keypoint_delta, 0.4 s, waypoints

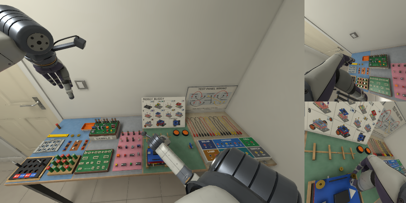R 67 696 423, -1 100 0, 59 0 81, 5, tips 16 33 124, 15 61 125, 6 44 65, -10 42 58, -22 41 53. L -335 198 365, 0 100 0, 61 0 -80, 96, tips 15 12 123, 21 -106 124, 4 -106 125, -13 -107 122, -28 -104 102. Base. Camera 788, 0 57 82, 100 0 0

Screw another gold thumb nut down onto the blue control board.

R499500500506499493496499508t500496500i500503500m500500499r500500499l500500500 L499500501501501499501501499 B500500500
